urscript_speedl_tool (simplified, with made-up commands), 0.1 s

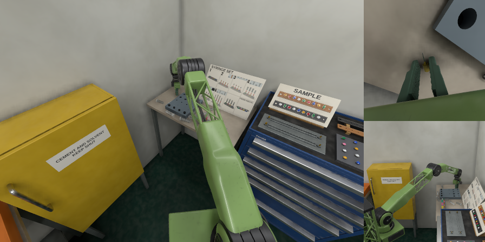R -46 744 1117, 0 100 0, 16 0 -99, 20. Base. Head -5 44. Camera 741, 0 69 72, 100 0 0

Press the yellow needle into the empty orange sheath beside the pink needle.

speedl(in_tool([0.000, 0.000, -0.060, 0.00, 0.00, 0.00]), a=5)
rq_move(207)
set_base([0.000, 0.000, 0.00])
set_head([0.00, 0.00])
